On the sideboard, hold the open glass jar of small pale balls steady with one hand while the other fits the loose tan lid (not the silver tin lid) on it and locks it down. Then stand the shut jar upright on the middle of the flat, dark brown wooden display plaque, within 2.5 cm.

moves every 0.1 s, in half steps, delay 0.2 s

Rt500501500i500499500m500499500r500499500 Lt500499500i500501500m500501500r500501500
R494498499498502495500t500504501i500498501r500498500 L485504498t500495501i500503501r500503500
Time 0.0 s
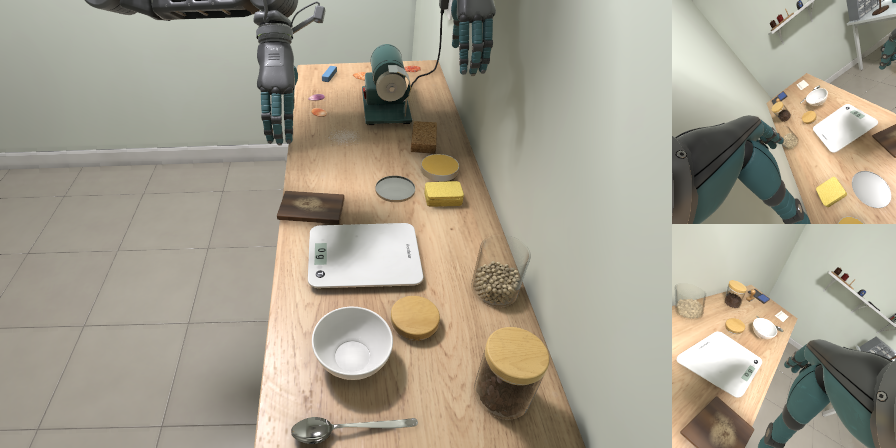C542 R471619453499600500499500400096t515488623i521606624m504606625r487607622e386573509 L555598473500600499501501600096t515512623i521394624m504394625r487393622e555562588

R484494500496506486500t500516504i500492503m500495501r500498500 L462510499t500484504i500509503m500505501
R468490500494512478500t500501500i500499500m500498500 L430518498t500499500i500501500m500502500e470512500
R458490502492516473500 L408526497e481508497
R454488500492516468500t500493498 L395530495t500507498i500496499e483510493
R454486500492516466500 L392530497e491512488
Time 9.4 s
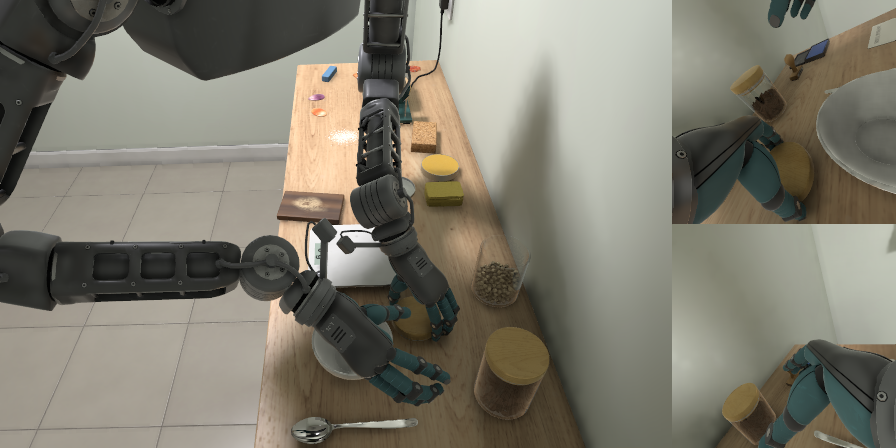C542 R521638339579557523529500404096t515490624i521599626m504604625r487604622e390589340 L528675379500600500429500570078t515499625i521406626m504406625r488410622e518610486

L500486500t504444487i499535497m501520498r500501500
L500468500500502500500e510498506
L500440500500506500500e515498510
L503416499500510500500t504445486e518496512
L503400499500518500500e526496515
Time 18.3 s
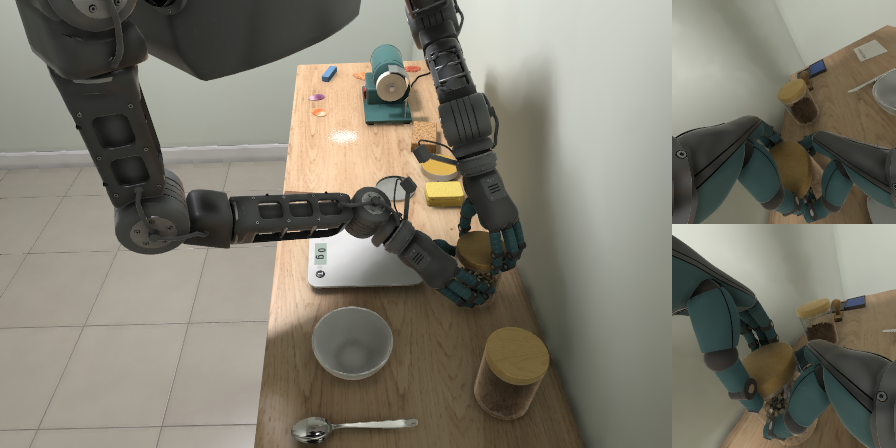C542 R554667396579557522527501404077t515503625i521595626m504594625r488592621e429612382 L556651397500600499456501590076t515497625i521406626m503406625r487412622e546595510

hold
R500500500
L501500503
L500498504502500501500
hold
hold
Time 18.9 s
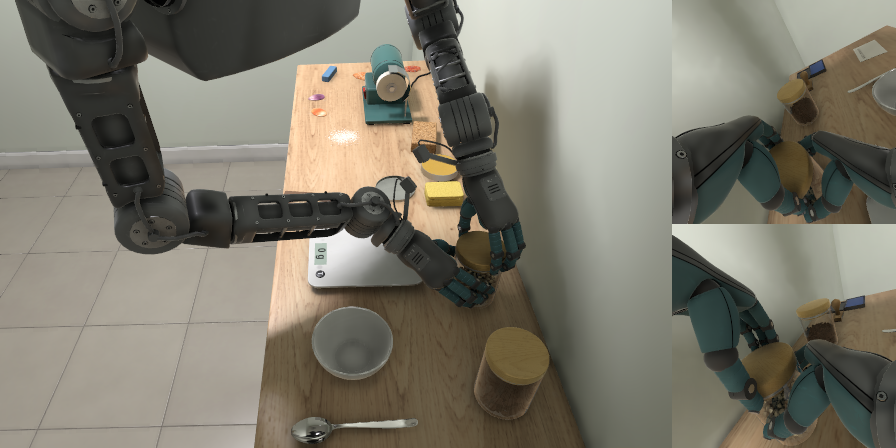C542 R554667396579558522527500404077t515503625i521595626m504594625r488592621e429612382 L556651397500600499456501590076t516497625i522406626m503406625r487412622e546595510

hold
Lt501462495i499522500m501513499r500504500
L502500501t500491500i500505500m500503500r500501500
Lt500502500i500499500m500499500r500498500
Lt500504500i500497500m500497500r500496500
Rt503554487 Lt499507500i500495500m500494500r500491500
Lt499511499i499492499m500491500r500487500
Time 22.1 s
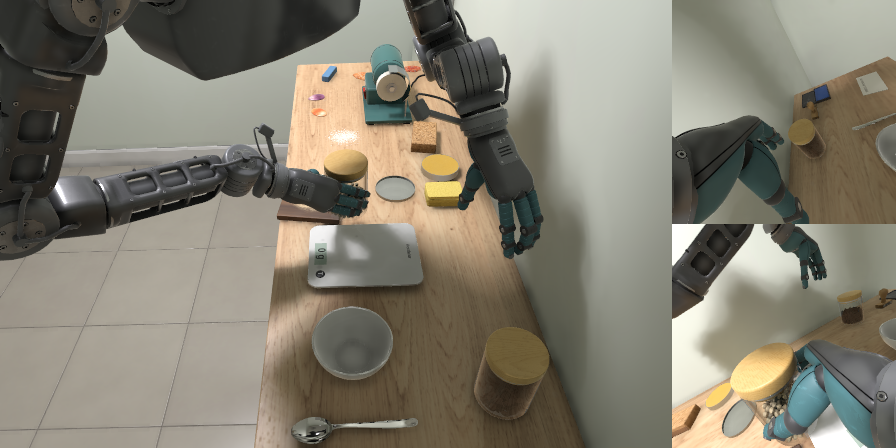C542 R495652443548558566580500441077t515503625i521595626m504594625r487591622e390599367 L551623382500600500456500590096t515509624i521396625m504396625r487396622e549603490

R428524556500490500500
R448532544
R469530526
R492520507
hold
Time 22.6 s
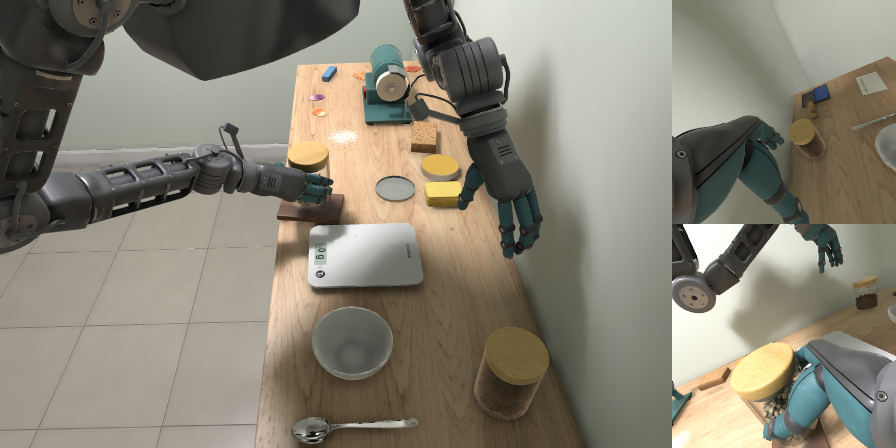C542 R478659457541558571587500450077t515503625i521595626m504594625r487591622e387597368 L550623382500600500456500590096t515509624i521396625m504396625r487396622e549604490

hold
hold
hold
R500502500
R500506500
R500510500
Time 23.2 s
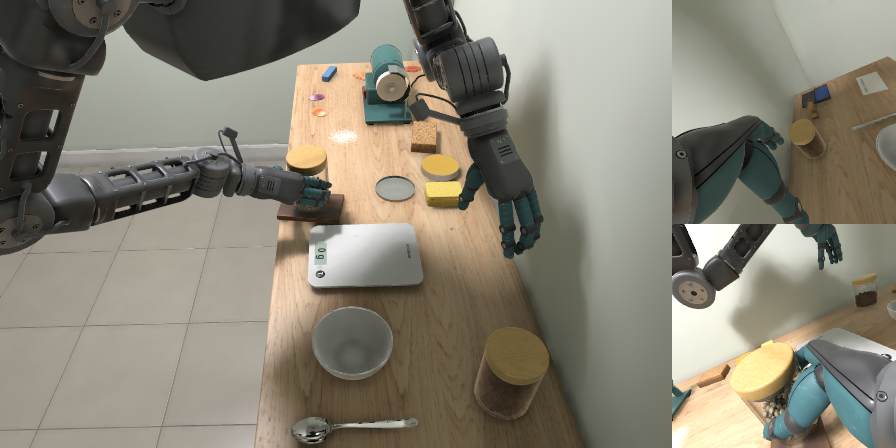C542 R478660457540558571587500450077t515503625i521595626m504594625r487591622e388598369 L551623382500600500456500590096t515509624i521396625m504396625r487396622e549604490

R500510500
R500512500i499469499r501494501
R500510500
R500510500r501493500
R500510500
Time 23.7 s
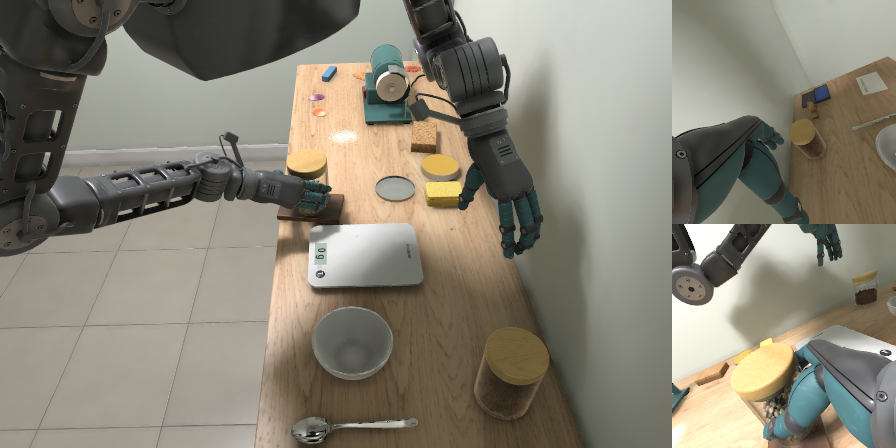C542 R478663457541558571587500450077t515503625i520595626m504594625r487591622e389598369 L551623382500600500456500590096t515509624i521396625m504396625r487396622e549604490

R500498500
R499496497m499481498r501495500
Rr501497501
hold
Rr501493500
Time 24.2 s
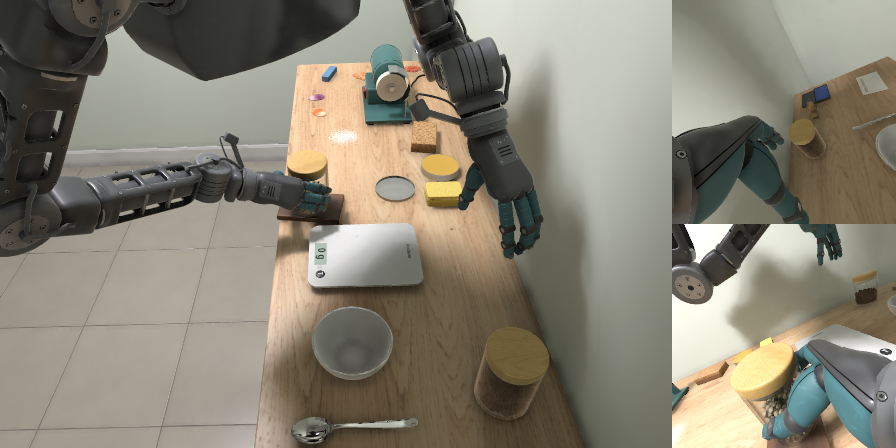C542 R478663457541558571587500450077t516503625i520595626m503594625r488591622e389599369 L551623382500600500456500590096t515509624i521396625m504396625r487396622e549604490

hold
R500502500t502549491i500472500m501482498r501494500
Rt500523499i500488501m500492500r500498500
Rt500499500i500501500m500501500r500501500
R501502498t500498500i499503500m499503500r500503500
Rt500497500i500505500m500505500r500505500
Rt500491499i500508498m500509500r500512500
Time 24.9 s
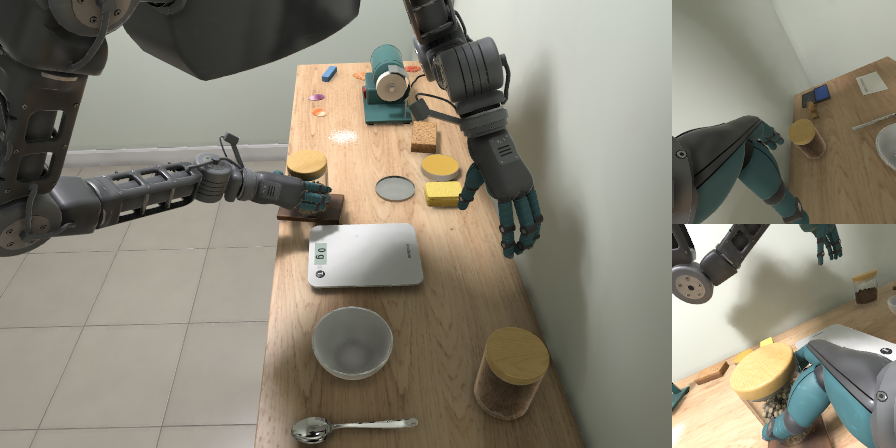C542 R478663457541558571587500450080t516500625i520596626m504595625r487591622e389599369 L551623382500600500456500590096t515509624i521396625m504396625r487396622e549603490

Rt499490499i501508498r500510500
Ri501506498r500507500
R498500499t499498500i501506498
R491496483i500501500
R478490461i500497501m501500500
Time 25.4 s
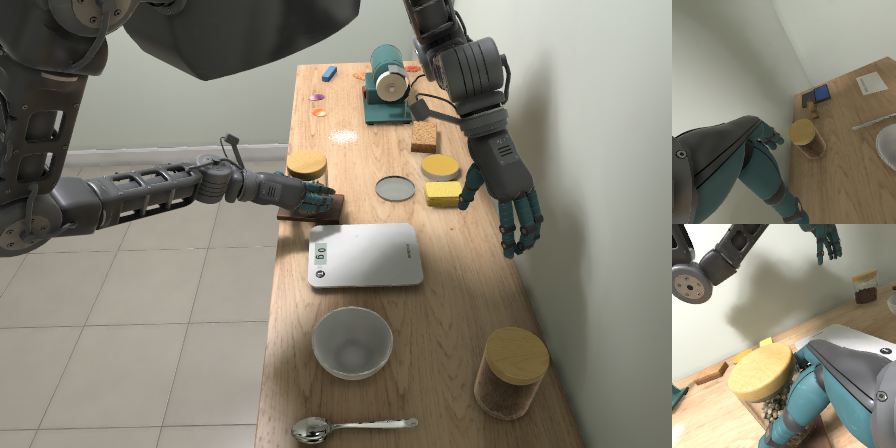C542 R478663457541558571587500450096t515489623i521606624m503604625r487604622e389599369 L551623382500600500456500590096t515509624i521396625m504396625r487396622e549604490

R464478437
R453464419
R453446417
R458432424
R469436444
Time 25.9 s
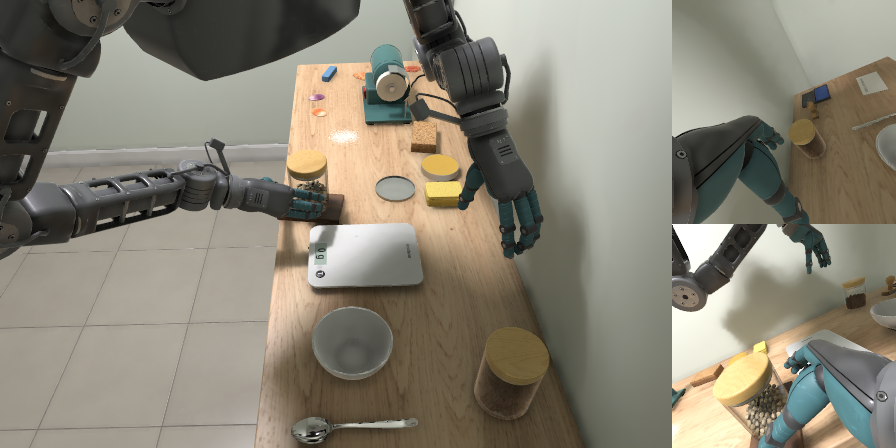C542 R471659446540558571587500450096t515490624i521604625m504604625r487604622e384593358 L551623382500600500456500590096t515509624i521396625m504396625r487396622e549604490

R479450463
R492472482
R497488494
R500498500
hold
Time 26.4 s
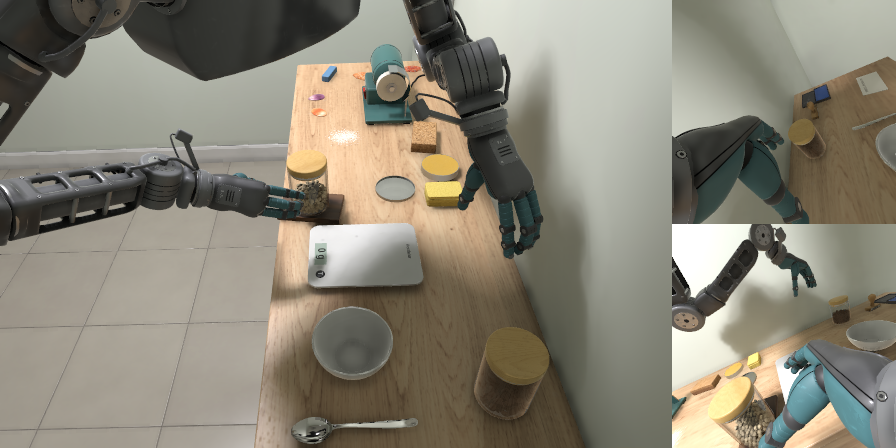C542 R464646433540558571587500451096t515490624i521604625m504604625r487604622e377580345 L551623382500600500456500590096t515509624i521396625m504396625r487396622e549603490

hold
hold
hold
hold
hold
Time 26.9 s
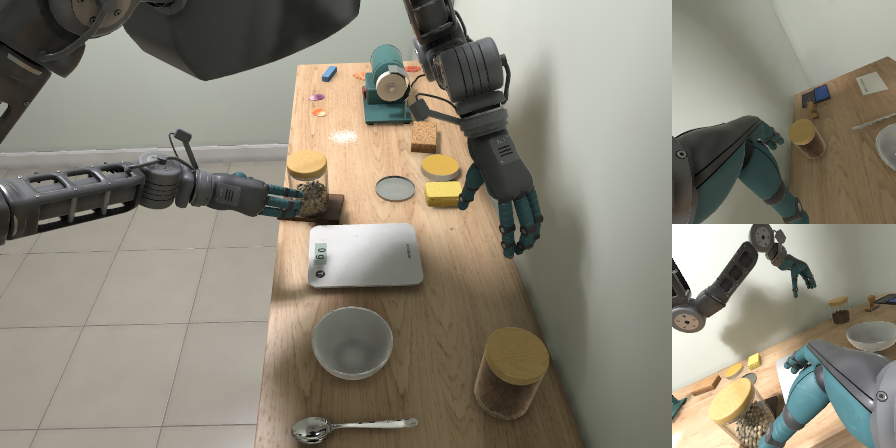C542 R464646433541558571587500450096t515490624i521604625m504604625r487604622e377580345 L551623382500600500456500590096t515509624i521396625m504396625r487396622e549604490

hold
hold
hold
hold
hold
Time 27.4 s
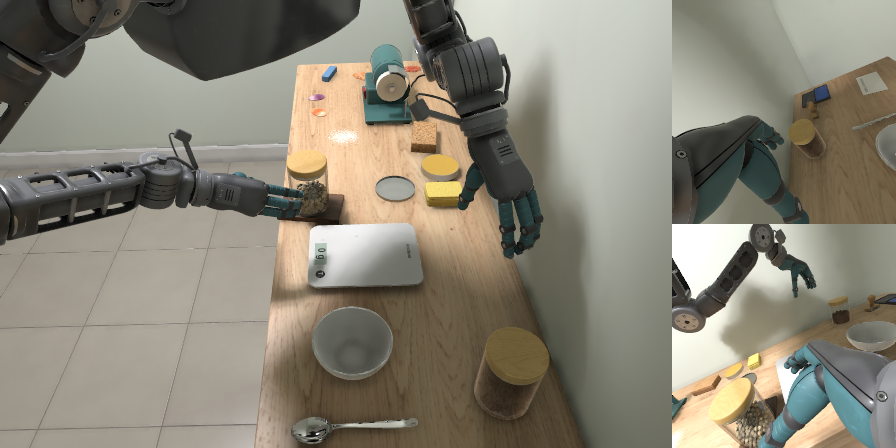C542 R464646433541558571587500450096t515490624i521604625m504604625r487604622e377580345 L551623382500600500456500590096t515509624i521396625m504396625r487396622e549604490

done
